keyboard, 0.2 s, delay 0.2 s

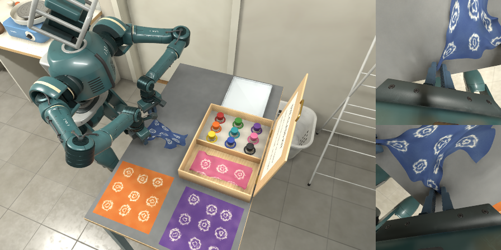R -254 1078 743, 7 100 6, 67 0 -75, 15. L -224 1079 897, 1 100 -1, -75 0 -66, 12. Base. Camera 1091, -4 79 61, 100 5 0

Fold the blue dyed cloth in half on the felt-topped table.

R> x7 L> f1 x4
